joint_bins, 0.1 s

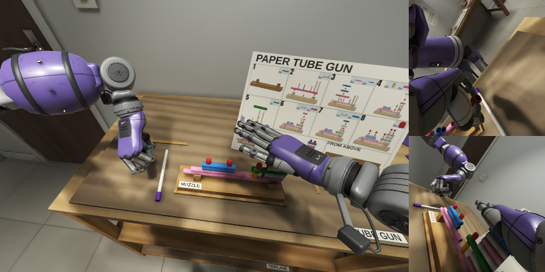R joints 88 52 -71 131 57 -34 15, 425 22 113, 19 42 -89, 35 81 46, 30, tips 56 104 74, 27 143 97, 4 154 102, -18 145 98. L joints 95 84 -73 117 122 -90 -136, 328 284 72, 21 -32 -92, 93 36 8, 7, tips 17 -31 106, 18 -61 108, 7 -45 63, -10 -43 56. Torso joints 373. Base. Head 28 46. Camera 174 38 434, 61 33 -72, 47 -88 0

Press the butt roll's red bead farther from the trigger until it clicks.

133 134 124 128 136 133 123 78 128 128 128 128 128 128 128 128 128 128 128 128 128 128 128 128 128 128 128 0 128 128 128 128 128 128 128 128 128 128 128 128 129 128 128 128 128 128
